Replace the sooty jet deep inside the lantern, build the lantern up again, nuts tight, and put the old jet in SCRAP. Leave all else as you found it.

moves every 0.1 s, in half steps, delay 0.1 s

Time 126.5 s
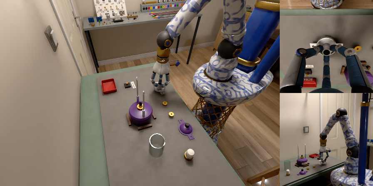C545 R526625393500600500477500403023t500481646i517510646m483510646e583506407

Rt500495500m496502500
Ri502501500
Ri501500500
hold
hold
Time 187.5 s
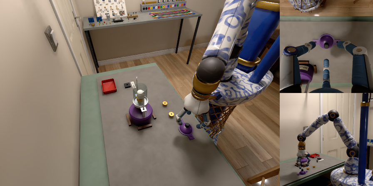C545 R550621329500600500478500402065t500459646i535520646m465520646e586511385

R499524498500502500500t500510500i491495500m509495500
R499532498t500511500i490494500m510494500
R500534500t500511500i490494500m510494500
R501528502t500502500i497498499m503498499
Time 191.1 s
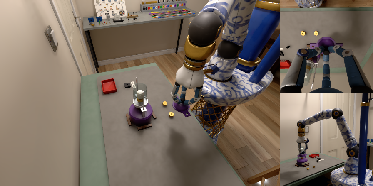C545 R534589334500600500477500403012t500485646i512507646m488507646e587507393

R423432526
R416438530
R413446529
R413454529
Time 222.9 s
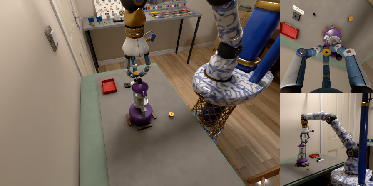C545 R495580356500600500530500405019t500483646i515509646m485509646e568518391

R500508500
R500506500
R500506500
R501508502
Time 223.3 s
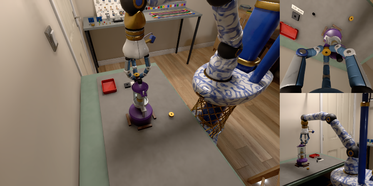C545 R495581356500600500530500405019t500483646i515509646m485509646e568518391

R501508502
R500506500
R500504500
hold
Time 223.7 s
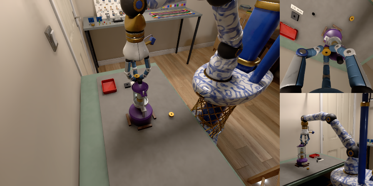C545 R495583356500600500530500405019t500483646i515509646m485509646e568518391

Ri484492491m514490492
hold
hold
Rt500506497i492495496m507495496
Rt500499500i500499500m501500500
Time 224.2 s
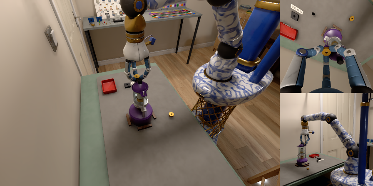C545 R495583356500600500530500405021t500481646i516509647m484510646e568518391

Ri501500500m499501500
Rt500499500i501501500m499501500
Rt500498500i501501500m499501500
Rt500497500i502501500m498501500
Rt500497500i503502500m497501500
hold
Rt500498500
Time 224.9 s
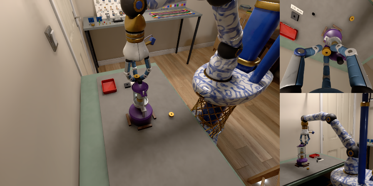C545 R495583356500600500530500405028t500478646i519511647m481511646e568518391

hold
Ri501500500
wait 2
R500486500t500504500i495497500m504498500
R500474500
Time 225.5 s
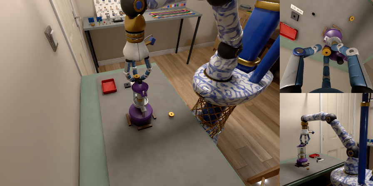C545 R495582356500600500530500405029t500477646i520511647m480511647e568518391

R500476500t500504500m504498500
R500486500500494500500t500504500i495497500m504498500
R500494500500458500500t500504500i495497500m504498500
R500498500500418500500t500504500i495497500m504498500
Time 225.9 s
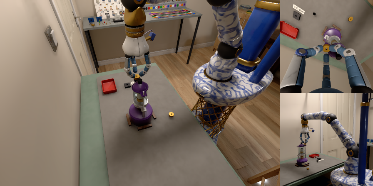C545 R495578356500600500541500409017t500483646i514508647m485509647e568518392

R498498501500396500500t500504500i495497500m504497500e497500506
R500500500500394500500t500504500i495497500m504497500
R502500499501394502500t500504501i495497500m505497500
R500500500501394502500t500504500i494497499m505497499
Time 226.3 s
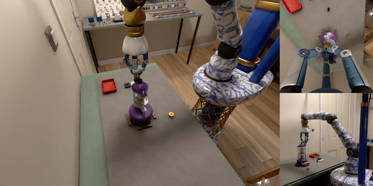C545 R495578356500600500593500463006t500488647i508504647m490506647e567518394

R498500501503394501500t500505500m505497500
R499502498502402499500t500506500m505498500
R500510500500438500500m505498500
R501516502500476500500t500503498i495497497m505498497
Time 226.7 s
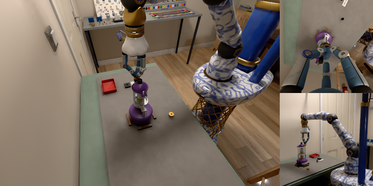C545 R495579356500600500596500527000t500492648i506504648m493504648e566518396

R501516502t500505497i493496496m507496496
Rt500509495i489494494m511495494
Ri489494494
hold
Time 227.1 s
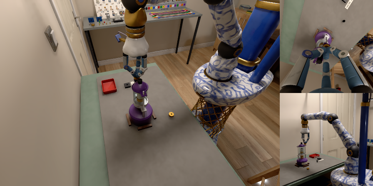C545 R495579356500600500595500530000t500492647i505503647m493503647e566518396

R497514499500508500500
R497514499500548500500
R497514499499590498500
R497514499499610498500
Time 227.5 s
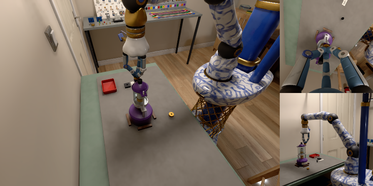C545 R495579356500600500600500498000t500492647i505503647m494503647e567518395

R498514501499616498500
R498514501499616498500
R498514501499616498500
R498514501500616500500
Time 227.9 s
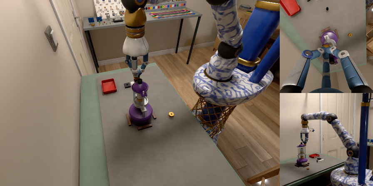C545 R495579356500600499566500425000t500493647i505503647m494503647e568518393

R500514500502616499500
R500514500499616498500
R498514501499616498500
R498514501499616498500
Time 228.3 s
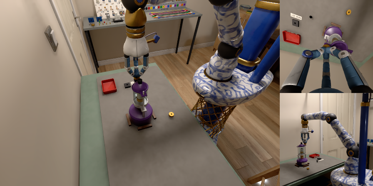C545 R495579356499600500489500401000t500493647i505503647m494503647e569518390

R499514498499616498500
R500514500499616498500
R500516500499616498500
R499514498499616498500
